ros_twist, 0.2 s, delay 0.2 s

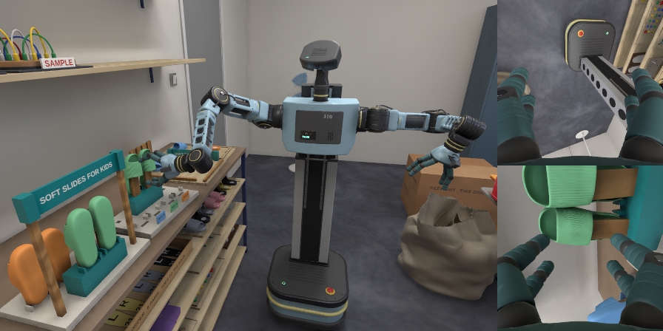R 513 -586 192, -7 -96 -26, 9 25 -96, 67, tips 19 -41 131, 19 42 131, -19 42 131, -19 -42 131. L 243 413 138, -14 -37 -92, 6 -93 36, 112, tips 19 66 131, 19 -66 131, -19 -66 131, -19 66 131. Base. Camera 1381 15 594, -90 -23 -37, -24 97 -2

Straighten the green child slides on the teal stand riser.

right_twist: {linear: {x: -0.007, y: -0.030, z: -0.006}, angular: {x: 0.02, y: -0.02, z: 0.01}}
right_gripper: {position: 0.068}
right_thumb: {thumb_x: 0.000, thumb_y: 0.000, thumb_z: 0.000}
right_index: {index_x: 0.000, index_y: 0.000, index_z: 0.000}
right_middle: {middle_x: 0.000, middle_y: 0.000, middle_z: 0.000}
right_ring: {ring_x: 0.000, ring_y: 0.000, ring_z: 0.000}
left_twist: {linear: {x: -0.001, y: 0.000, z: 0.000}, angular: {x: 0.00, y: 0.00, z: 0.00}}
left_gripper: {position: 0.112}
left_thumb: {thumb_x: 0.000, thumb_y: 0.000, thumb_z: 0.000}
left_index: {index_x: 0.000, index_y: 0.000, index_z: 0.000}
left_middle: {middle_x: 0.000, middle_y: 0.000, middle_z: 0.000}
left_ring: {ring_x: 0.000, ring_y: 0.000, ring_z: 0.000}
cmd_vel: {linear: {x: 0.000, y: 0.000}, angular: {z: 0.00}}
